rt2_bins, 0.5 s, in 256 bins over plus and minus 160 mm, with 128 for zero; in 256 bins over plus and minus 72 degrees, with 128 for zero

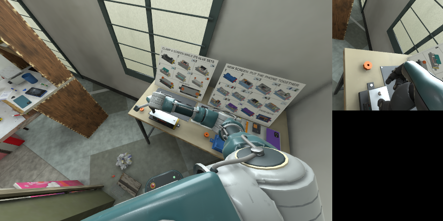R 531 -65 84, -1 -1 -100, 100 7 -1, 22, tips 15 20 124, 15 71 125, 6 43 74, -10 40 66, -22 40 59. Base. Head -18 57. Camera 119 -25 691, 51 -17 -84, -32 -95 0

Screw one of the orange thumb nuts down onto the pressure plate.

0 145 146 127 128 128 163 184 128 128 128 128 128 128 128 128 128 128 128 128 128 128 128 128 128 128 128 128
